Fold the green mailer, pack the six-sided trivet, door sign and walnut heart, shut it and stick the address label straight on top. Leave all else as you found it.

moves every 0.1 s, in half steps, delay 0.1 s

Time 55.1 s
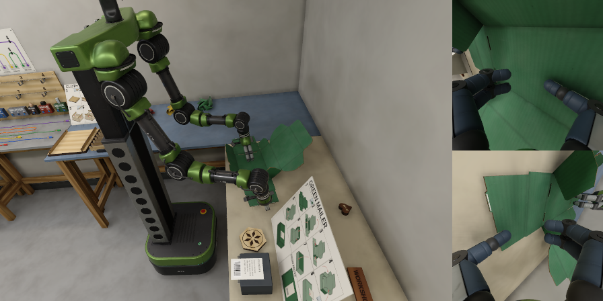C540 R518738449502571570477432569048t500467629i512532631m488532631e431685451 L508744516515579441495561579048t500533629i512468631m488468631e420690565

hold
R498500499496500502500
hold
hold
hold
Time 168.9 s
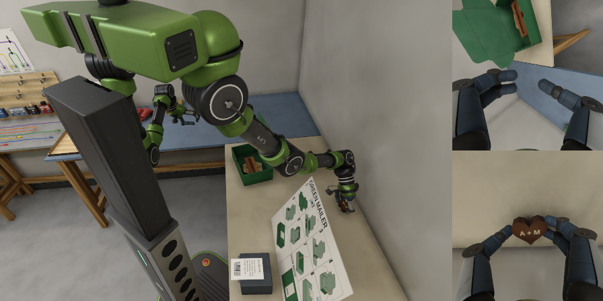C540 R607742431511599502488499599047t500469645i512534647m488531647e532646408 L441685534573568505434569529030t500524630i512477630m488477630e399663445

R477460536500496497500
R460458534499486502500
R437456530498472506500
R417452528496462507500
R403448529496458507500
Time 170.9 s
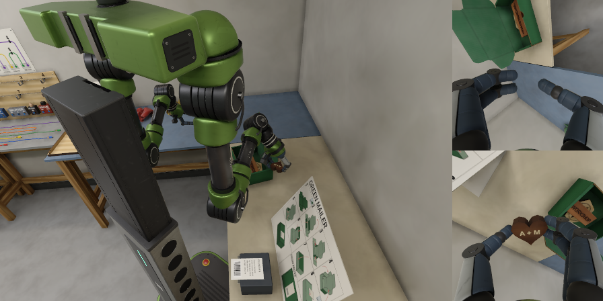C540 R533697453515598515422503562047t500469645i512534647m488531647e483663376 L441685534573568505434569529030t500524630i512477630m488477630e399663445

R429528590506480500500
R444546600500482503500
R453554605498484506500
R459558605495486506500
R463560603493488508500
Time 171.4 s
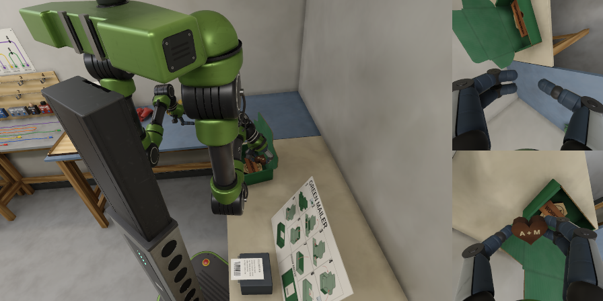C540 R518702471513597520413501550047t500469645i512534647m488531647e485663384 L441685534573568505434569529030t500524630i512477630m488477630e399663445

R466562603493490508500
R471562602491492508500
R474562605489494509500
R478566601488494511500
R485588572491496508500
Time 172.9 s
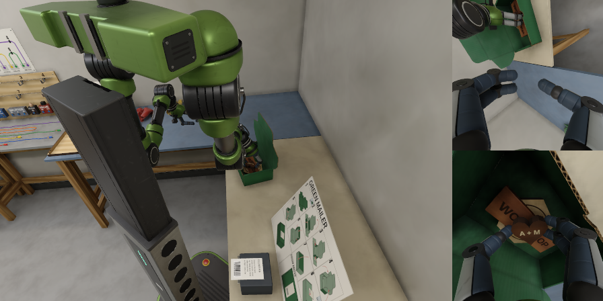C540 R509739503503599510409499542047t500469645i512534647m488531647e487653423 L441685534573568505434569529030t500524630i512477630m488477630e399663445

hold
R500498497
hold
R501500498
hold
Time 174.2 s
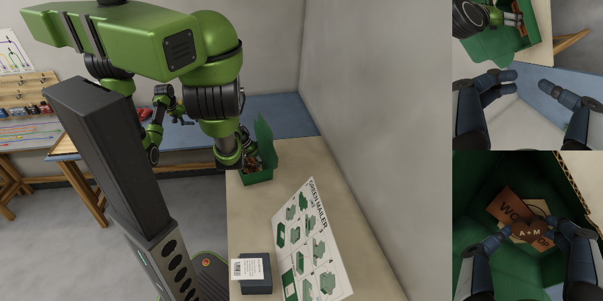C540 R509739503503599510409499542050t500467645i512536647m488533647e487653423 L441685534573568505434569529030t500524630i512477630m488477630e399663445

Rt500494500i500505500m500506500
Ri500502500
hold
Ri500499500
R500492497
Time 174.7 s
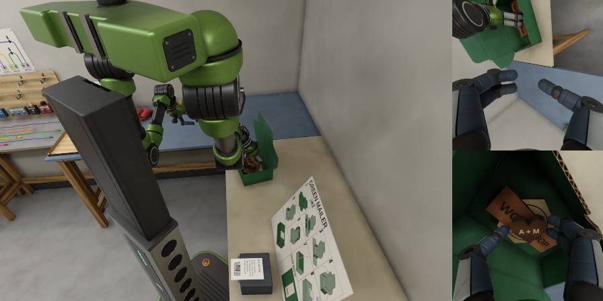C540 R509739503503599510409499542061t500461645i512540647m488539647e487653423 L441685534573568505434569529030t500524630i512477630m488477630e399663445

R500464497
R500430497
R500404494501500498500
R499396489500500497500
R494394479502500491500
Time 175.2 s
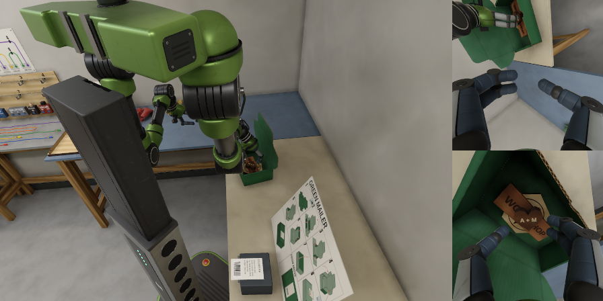C540 R509728502504599511409499542062t500461645i512539647m488539647e487655420 L441685534573568505434569529030t500524630i512477630m488477630e399663445

R489398467502500486500
R484402454504500480500
R482406444504500474500
R482410439507500471500
R481416440505500473500
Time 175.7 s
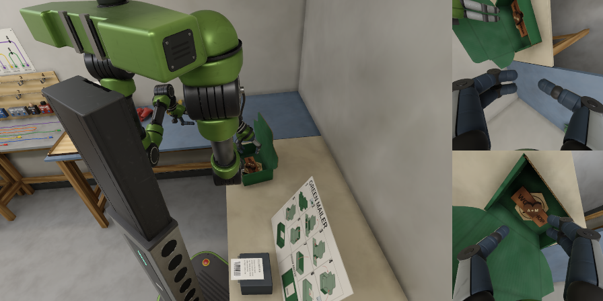C540 R507707495516598514410509542062t500461645i512539647m488539647e485659410 L441685534573568505434569529030t500524630i512477630m488477630e399663445

R486440456504502480500
R493466475
hold
hold
hold
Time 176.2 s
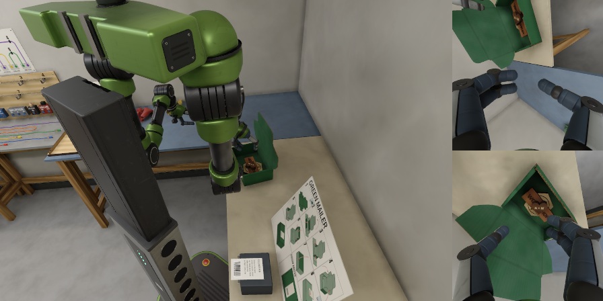C540 R505698489526595516412517543062t500461645i512539647m488539647e483661402 L441685534573568505434569529030t500524630i512477630m488477630e399663445

hold
B499502498
B498507493
B496515486
B493523478
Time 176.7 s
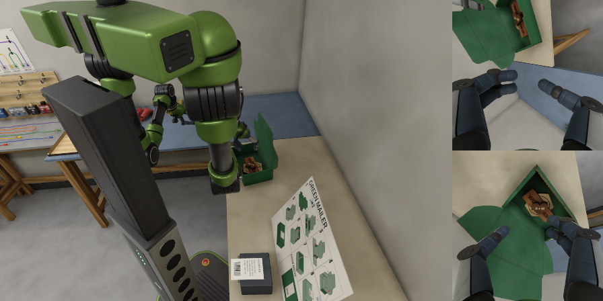C540 R505698488527595516412517545062t500461645i512539647m488539647e482661402 L442685534573568504434569530030t500524630i512477630m488477630e398663446

B491531470
B489538464
B488544458
B487549452
B486554447
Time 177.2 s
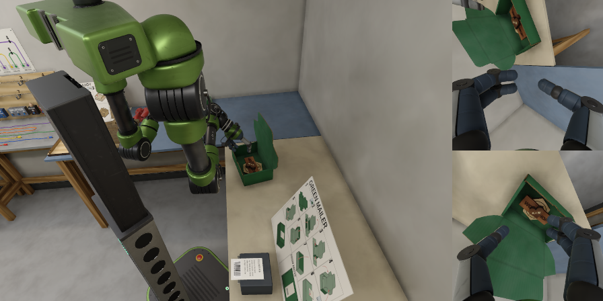C540 R497697486529595512419517556062t500461645i512539647m488539647e465661404 L440685540573568494439569539030t500524630i512477630m488477630e387663457

B484558444
B484561442
B484563440
B484563438
B484563439
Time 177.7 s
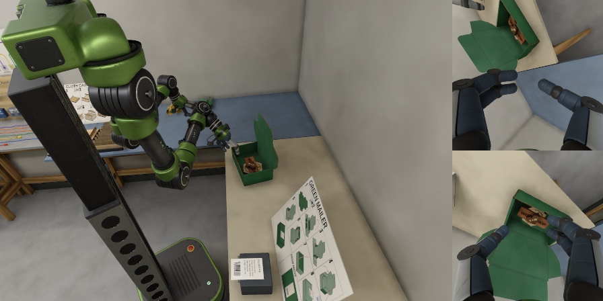C540 R484697486530595505433517572062t500461645i512539647m488539647e436661412 L441685551570568478449569551030t500524630i512477630m488477630e371663481

B484562440
B484559442
B485556446
B486552450
B488547455
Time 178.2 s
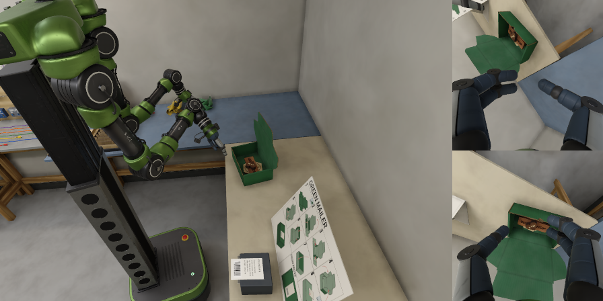C540 R472697488531595498451518585062t500461645i512539647m488539647e408661427 L443685561564568463461569561030t500524630i512477630m488477630e360663508

B489540461
B490534467
B492527474
B495519481
B497511489
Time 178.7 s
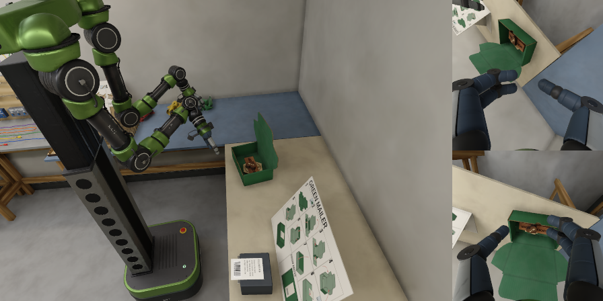C540 R465697491530595494462518591062t500461645i512539647m488539647e392661439 L446685567559568455469569565030t500524630i512477630m488477630e356663526

hold
hold
hold
hold
hold
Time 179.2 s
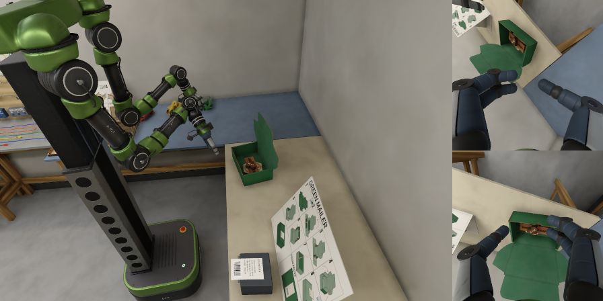C540 R465698490530595494463517591062t500461645i512539647m488539647e390661441 L447685566558568455470569566030t500524630i512477630m488477630e356663529

hold
R497504500 L497504500
R500518497e500518500 L497518497e500518500
R498538496e500536500 L498536496e500536500
R498554496e500550500 L498554496e500550500
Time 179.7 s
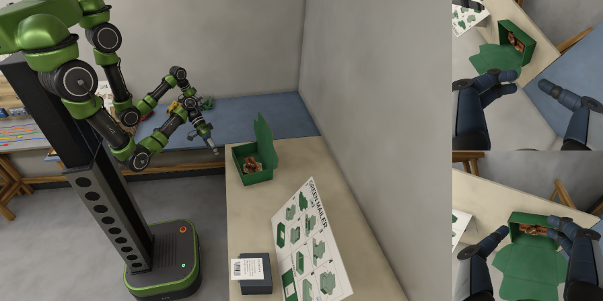C540 R465699491530595494463518591062t500461645i512539647m488539647e390661441 L447687567558568455470569566030t500524630i512477630m488477630e356664529

R498560496e500554500 L500560497e498554499
R498558499e500554500 L498558499e498554499
R498556499e500554500 L498554499e500554500
R498552499e500554500 L497552497e500554500
R498552499e500554500 L497550497e502554501
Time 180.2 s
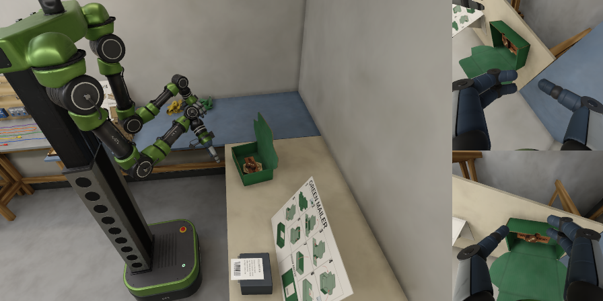C540 R465712490530595494463518591062t500461645i512539647m488539647e390672441 L447699567558568455470569566030t500524630i512477630m488477630e356674528

R498544499e502554501 L497544497e503554503
R498528499e502542501 L498528499e505544504
hold
hold
hold
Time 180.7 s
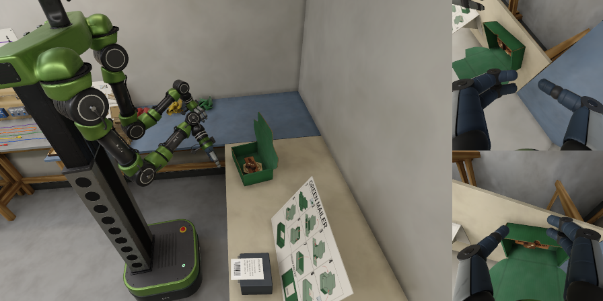C540 R465718490530595494463517591062t500461645i512539647m488539647e390682441 L447706567558568455470569566030t500524630i512477630m488477630e356684529

hold
Rt500499501m500501500
Rt500492503i500507502m500507502
Rt500484503i500516502m500516502
Rt500472501i500529501m500527501
Rt500473498i500528498m500527498
Rm500517498
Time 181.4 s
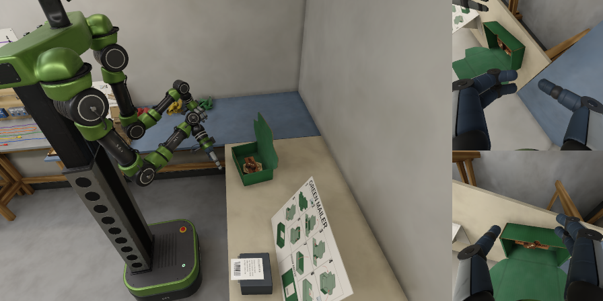C540 R465719490530595494463517591103t500440648i512560649m488559649e390682441 L447706567558568455470569566030t500524630i512477630m488477630e356684529

Rt500490498m500511498
hold
hold
R504490501497492500500t500506500i500494500m500493500 L512504486489490501500t500506500i500494500m500494500
R512480505496482499500t500512500i500488500m500488500 L525508474476480500500t500514507i500485507m500486507
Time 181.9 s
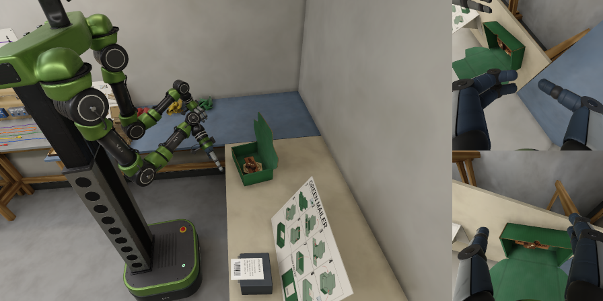C540 R465719490530595494463518591126t500425646i512573647m488574647e390682441 L447706567558568455470570565030t500524630i512477630m488477630e356684529

R517470507496476499500i500488500m500488500 L536512465466472502500t500513509i500487509m500487509
R519468509494472500500t500510499i500489499m500489499 L539514462462470501500
R520466510493472499500t500511500i500489500m500489500 L539514462462470501500t500506505i500494505m500493505
R520466510493472499500t500511500i500489500m500489500 L539514462462470501500i500496503m500496503
R520468510494472498500t500512500i500488500m500488500 L539514462462470501500
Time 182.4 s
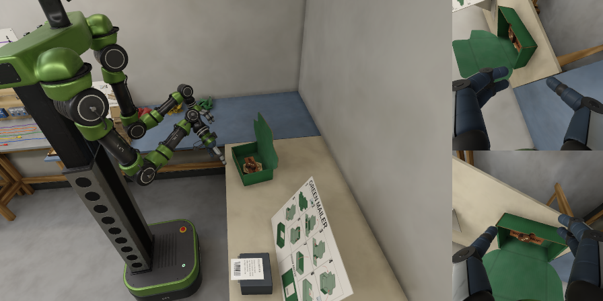C540 R469713492531595495447521582096t500442646i512555647m488555647e391682441 L455709560567557452459582540061t500539639i512462640m488462640e357684530

R519468509494472498500t500511499i500488497m500488497 L539512462462468501500
R520468510494472498500t500511495i500488492m500488493 L539514462462468501500
R520466510493472499500t500512489i500487486m500487486 L539514462462468501500
R523466510493472499500t500513485i500488487m500488487 L539514462462470501500
R523468510494474500500t500512488i500490491m500489491 L539514462462470501500
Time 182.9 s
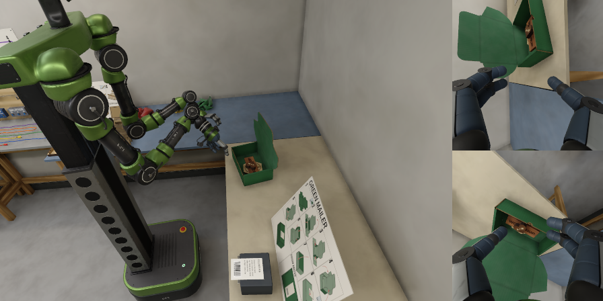C540 R473706495533595497432525569057t500461639i512535637m488535637e392681442 L464712553577544454453588506064t500541640i512460641m488460641e357684530

R526468510494474500500t500511493i500495496m500495496 L539512462462470501500
R528468511494472498500t500503498 L540512461462470501500
R532466512494472498500t500504499i500497499m500497499 L538512459462470501500
R533466513494472498500t500502499 L538514459462470501500
R538466515493472499500t500503500i500497500m500497500 L537514461462468501500
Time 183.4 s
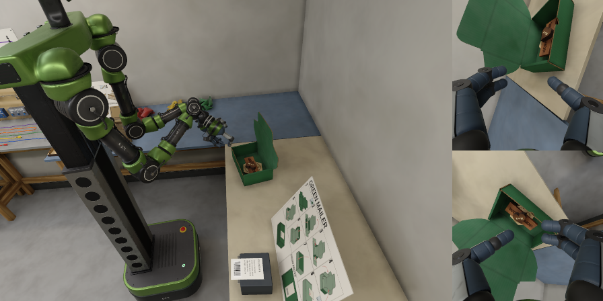C540 R479700498533594500420528553038t500472630i512527630m488527631e394681444 L473714545586533462455585471064t500541640i512460641m488460641e357684530

R541468514494472500500t500503499i500498500m500498500 L539514462462468501500
R545468516496472499500t500500501i500500501m500500501 L539514462462468501500
R548468515496472499500i500500501m500499500 L540512461463470500500
R551466518494472498500t500499500 L538512459463470500500
R554466518494472498500i500499500 L538512459462470501500
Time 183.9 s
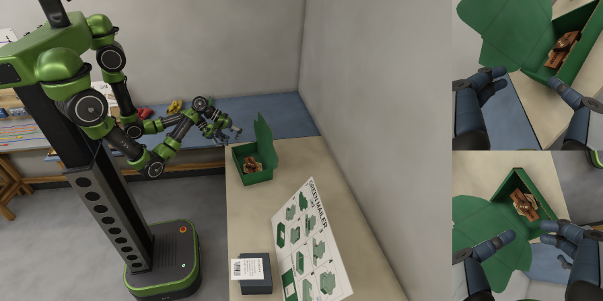C540 R489693502533594502411530534035t500474630i512526631m488525631e399679447 L482717538594525475465572440064t500541640i512460641m488460641e356684530

R556466518494474498500 L540512461462470501500
R559468520493472499500 L540512461462470501500
R564466521493472499500 L540512461462470501500
R565468520494472500500 L538512459462470501500
R567466521496472499500 L538512459462468501500
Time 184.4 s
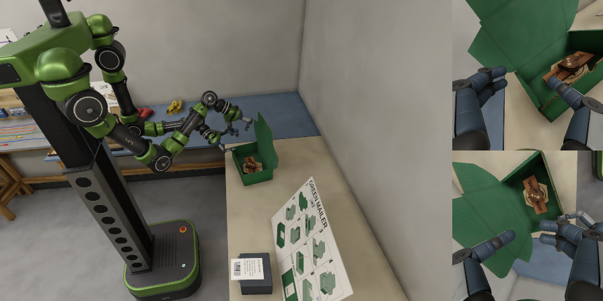C540 R501687506533594504406532514034t500473629i512525631m488525631e408675452 L491720530597520490480552417064t500541640i512460641m488460641e357684532

R567466521496472499500 L536512462465470501500
R567466521494472498500 L527508473474480499500
R567466521494472498500 L513504485487490499500
R567466521494474498500 L502500494
R567466521496474499500
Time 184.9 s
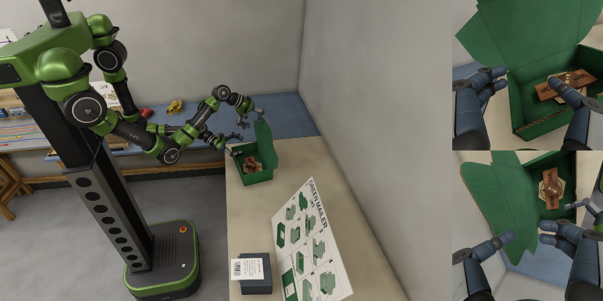C540 R516680511532595506406532494034t500473629i512525631m488525631e418668457 L497722525598520502495535406064t500541640i512460641m488460641e360684533

R567466521496472499500
R564468519496474499500 L498498499500500500500
R545476513497480497500 L498498499
R523486507498490499500
hold
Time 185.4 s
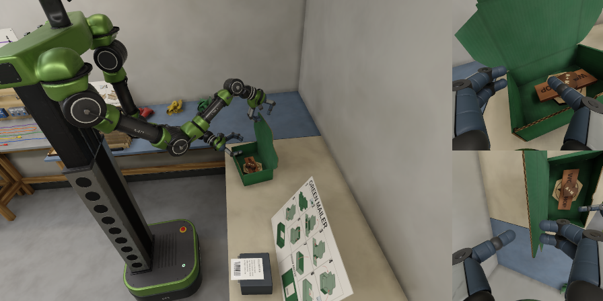C540 R528674516531595508408532477034t500473629i512525631m488525631e429660460 L497722525598520502495534406064t500541640i512460641m488460641e360684533

hold
R497496497
hold
R497504497t500508501i500495500m500495500 L500506500
R498518499t500510501 L502520501
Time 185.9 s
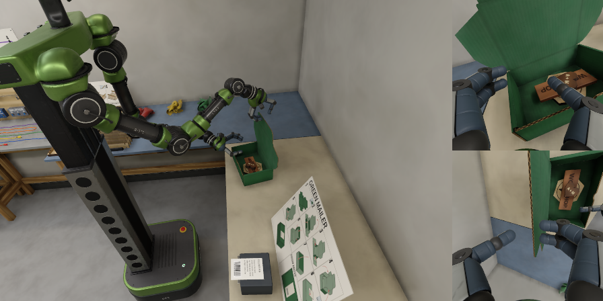C540 R529674516531595508408532476034t500474629i512525631m488525631e430659461 L497722525598520502495534406064t500541640i512460641m488460641e360684533

R498528499t500505500i500495500m500495500 L502528501
R498534499t500505500i500495500m500495500 L502526501
R496534499i500495500m500495500 L500520500
R496534499t500503499i500499499m500499499 L498514499
R496530499t500506497i500496498m500497498 L496514499500502500500
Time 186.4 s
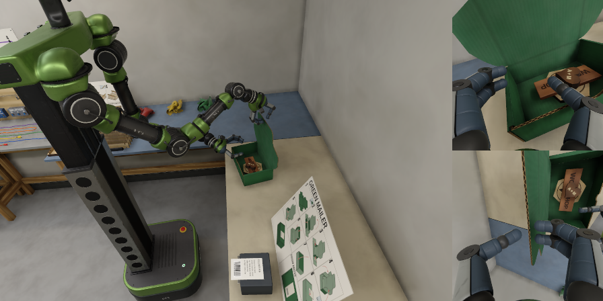C540 R529680516531595508408532476017t500483630i512517631m488517631e429661460 L498726525598520502495534406064t500541640i512460641m488460641e361684533

Rt500502499i500499500m500499500
Rt500503498i500497499m500497499
Rt500504498i500496499m500496499 Lt500502500
Rt500503502i500496501m500496501
Rt500502502i500496501
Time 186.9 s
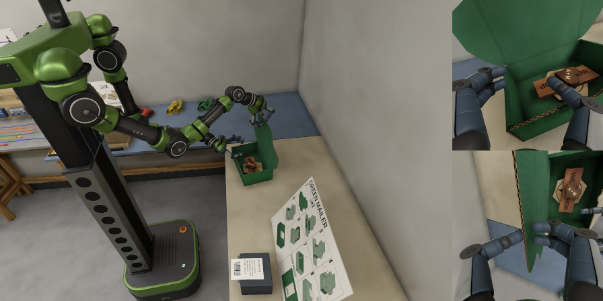C540 R529683516531595508408532476008t500488627i512514629m488514629e428662459 L498727525598520500494532405063t500540640i512460641m488460641e362684533

Rt500502502i500496501m500497501 L496510499t500503500
Rt500504500i500495500m500496500
Rt500505500i500495500m500495500
Rt500499500i500501500m500495500
Rt500503498i500498498m500499499
Rt500509494i500494496m500495497 Lt500503500
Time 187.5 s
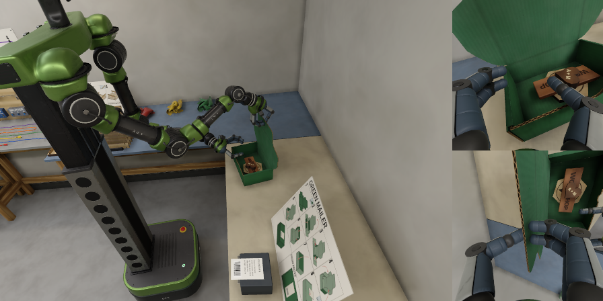C540 R529683516531595508408532476003t500490630i512510631m488509631e428662459 L498727525598520500494532405064t500541640i512460641m488460641e362684533

Rt500515489i500490494m500491494
Rt500515488i500488493m500489493
R488500495500500497500t500514489
R465500491502500491500i500488494
R449504485505500483500
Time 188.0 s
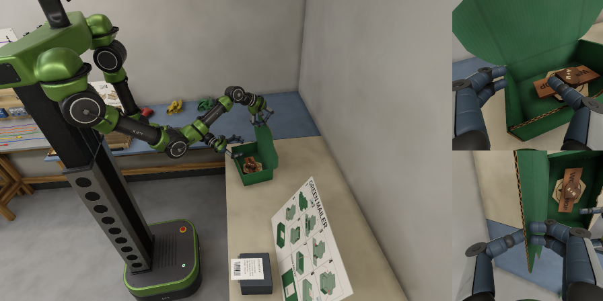C540 R528683516532595508409533476000t500492628i512509630m488509630e427662459 L498727525598520500494532405064t500541640i512460641m488460641e362684533

R445508484507500474500t500513491 Lt500503501
R452516485509500465500
R462524488510500461500
R471534491510500458500 Lt500502500
R480544493510500458500
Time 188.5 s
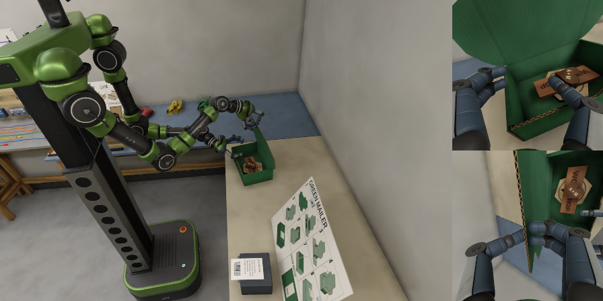C540 R519684514551585513417552479000t500492628i512508629m488508630e414673452 L498727525598520501494532405065t500542641i512460641m488460641e362684533

R485556492510500458500
R492566493510500458500 Lt500502500
R497568495509500457500
R504568495509498460500t500510495
R507564498508496464500t500508496i500492495m500492495
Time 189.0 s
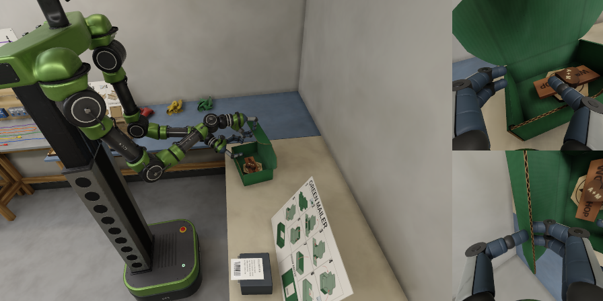C540 R517693513574565518437576485000t500493626i512508630m488508630e401679444 L498727525598520501494532405065t500542641i512460641m488460641e363684533

R506552500506496476500t500503499i500496498m500496498 Lt500501499
R506534500t500500499i500499498m500499498
Rt500499501i500500498m500500498
Rt500498500i500501497m500501497
Rt500496501i500502497m500502497
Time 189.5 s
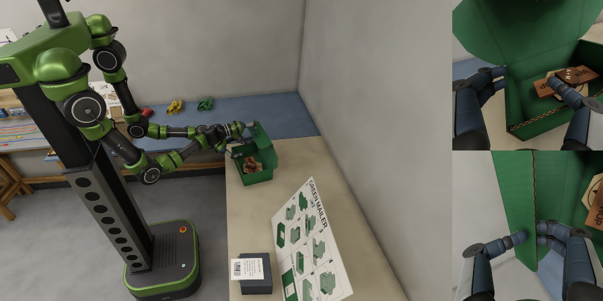C540 R518699513582552521449585487003t500492625i512512632m488512632e398680442 L498727525598520500494532405063t500540640i512460641m488460641e363684533

Rt500485503i500511498m500511498
Rt500476504i500518499m500518499 Lt500503501
Rt500475503i500519500m500519500
Rt500476502i500513501m500512501
Rt500484500i500506501
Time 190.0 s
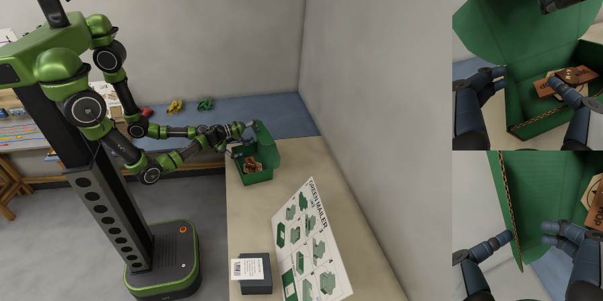C540 R518699513582553521449585487045t500466629i512529630m488529630e398680442 L498727525598520500494532405064t500541640i512460641m488460641e363684533

hold
R498498499t500493499
R493478496498500509500t500494499
R487454494496502520500t500495500
R484432494495502527500t500496500
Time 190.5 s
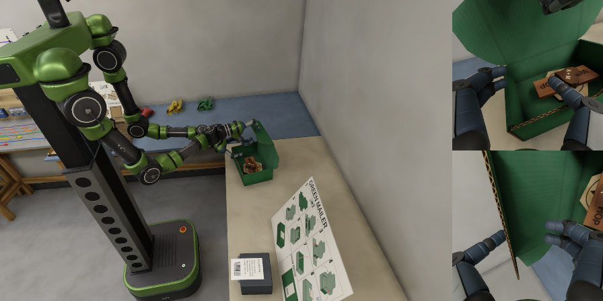C540 R517698513581555521447584486053t500461630i512532631m488532631e398680442 L498727525598520500494532405064t500541640i512460641m488460641e363684533

R484418497492500533500t500499500
R489410498490498539500t500504499
R497410503487498545500t500505499
R508416507487496548500t500502504i500503505m500504505
R525436511489496543500t500496511i500506511m500507511
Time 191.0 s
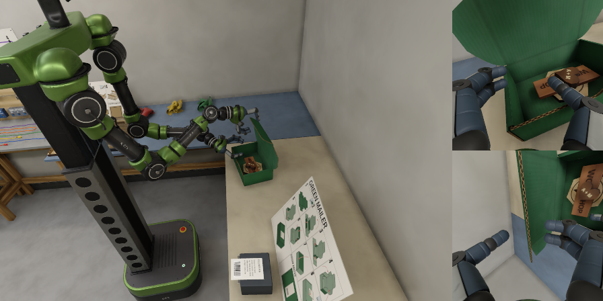C540 R515681512564575516427566483051t500464630i512532631m488532631e403678445 L498727525598520500494532405064t500541640i512460641m488460641e363684533

R541458514491496537500
R553474515492498533500t500496507
R558480513492500530500t500497504i500503504m500503504 Lt500502500
R543486509494500522500t500498502i500503502
hold
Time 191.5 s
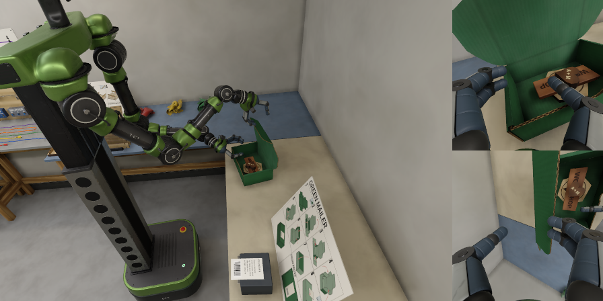C540 R524674515542590511413544477065t500458642i512540643m488540642e420668456 L498727525598521500494532405064t500541640i512460641m488460641e362684533

hold
hold
hold
hold
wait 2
R500502497 Lt500502499
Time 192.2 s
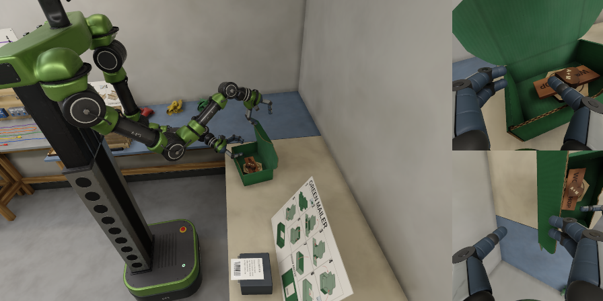C540 R526673515540591510412541477067t500457642i512541643m488542644e424664458 L498727525598520500494532405064t500541640i512460641m488460641e362684533

hold
hold
hold
R510512501499500504500
R521526503498500509500 Lt500503501
R529538504497500513500
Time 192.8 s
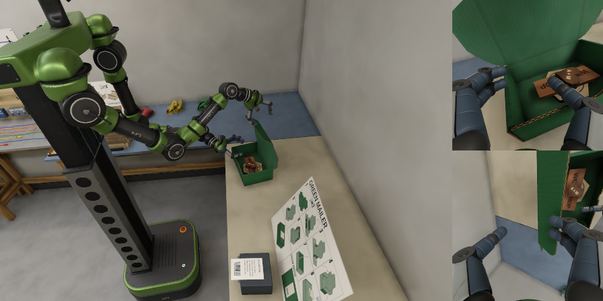C540 R527675515538592510411540477067t500457642i512541643m488542644e425664458 L498727525598520501494532405064t500541639i512460641m488460641e362684533

R527542505497502513500t500503496i500497496m500497496
R507546501498500511500t500504500i500497500m500497500
R487548497499500510500t500503496i500497496m500497496
R473552492499500507500t500501500i500499500m500499500
R471552491499500507500t500505499i500497499m500497499
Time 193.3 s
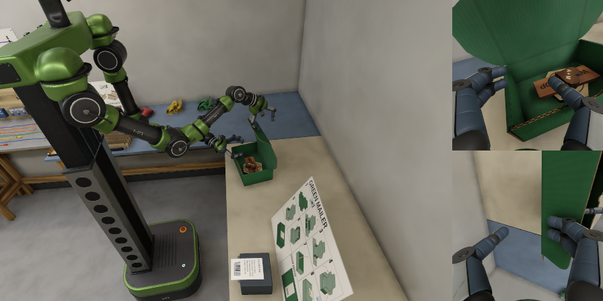C540 R529684516530595508408531476060t500461640i512538641m488538641e428661459 L498727525598520500494532405065t500542640i512460641m488460641e362684533

R475554492499500507500t500509498i500494499m500494499
R481558494498500509500t500509498i500494499
R486562495496500510500t500509497i500494499m500495499
R490562496495500512500t500504497i500499499m500499499
R497558497497500513500t500504497i500500499m500501500
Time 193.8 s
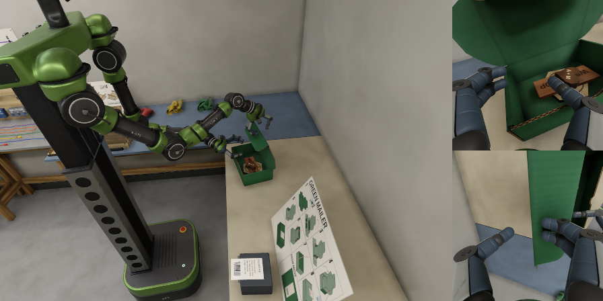C540 R524694515525597506406525476039t500471637i512528637m488527637e426664458 L498727525598520501494532406064t500541640i512460641m488460641e363684533

R504548498498500511500t500500498i500502499m500502500
R510536501499500510500t500501498i500499498m500500499
R510530501498500509500t500499499i500500499m500501499
R510524501498500509500t500496499i500503499m500503499
R510520501498500509500t500494500i500504500m500504500
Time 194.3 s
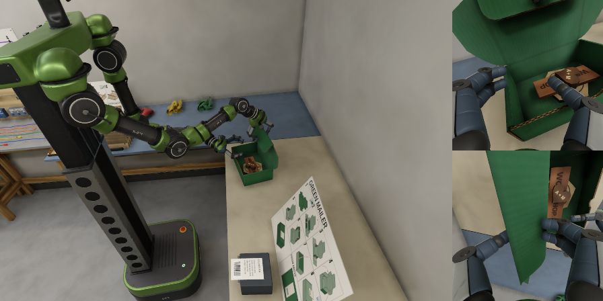C540 R525703515516599504405517475038t500473634i512528635m488529636e428662459 L498727525598520500494532405064t500541640i512460641m488460641e362684533

R510514501
R508512499499500504500t500498499i500501499m500501499
R507508501499500504500 Lt500502500
R506508500499500504500
hold
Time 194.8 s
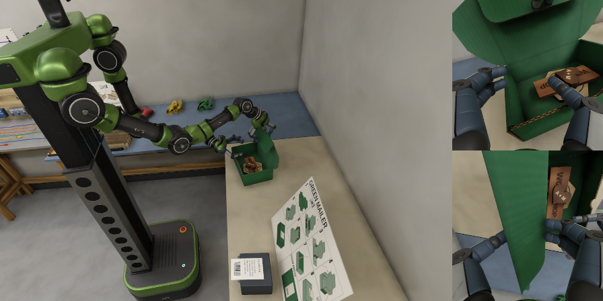C540 R526706515511599503404512475047t500468633i512532634m488532635e432658460 L498727525598520500494532405064t500541640i512460641m488460641e362684533

R503502500t500501499i500499499m500499499
hold
R501500498500500500500
Rt500500499
Rt500500499
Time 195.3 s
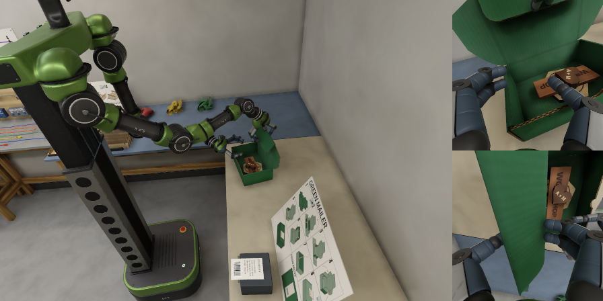C540 R527706515510599503404511475045t500469632i512531633m488531634e433657461 L498727525598520500494532405064t500541640i512460641m488460641e362684533

Ri500499499m500499499
hold
hold
Rt500501499
Ri500499499
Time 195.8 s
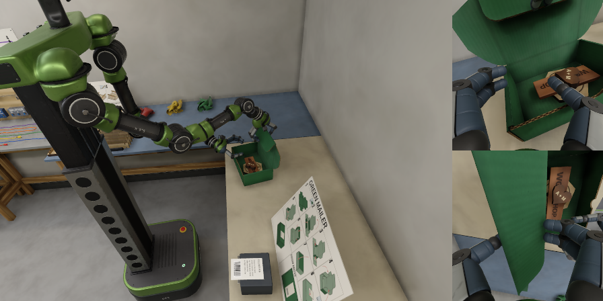C540 R527706515510599503404511475045t500469631i512531632m488531633e433657461 L498727525598520500494532405064t500541640i512460641m488460641e362684533

Rt500503497i500496497m500497497
hold
Rt500503498i500496498m500496498
R500500500t500504499i500496499m500496499
R498498499
